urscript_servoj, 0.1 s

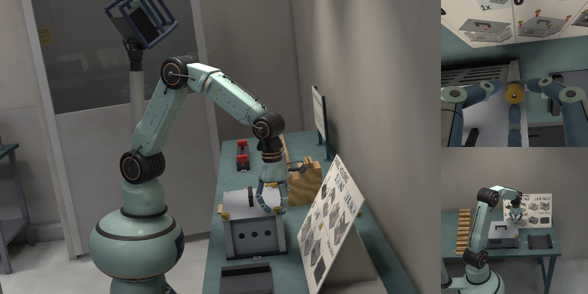R joints 32 22 97 5 55 91, 416 -265 1010, -1 0 -100, -59 -81 0, 40, tips 0 -28 147, 25 14 147, -24 14 147. Torso joints 276. Base. Camera 393 -1929 1636, -7 97 -24, 99 4 -13
servoj([0.5644, 0.3853, 1.6881, 0.0874, 0.9609, 1.5887])
rq_move(183)
set_thumb([0.000, -0.028, 0.147])
set_index([0.025, 0.014, 0.147])
set_middle([-0.024, 0.014, 0.147])
set_torso([0.276])
set_base([0.000, 0.000, 0.0000])

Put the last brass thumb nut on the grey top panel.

servoj([0.5637, 0.3725, 1.6797, 0.0860, 0.9815, 1.5917])
set_thumb([0.000, -0.028, 0.146])
set_index([0.024, 0.014, 0.147])
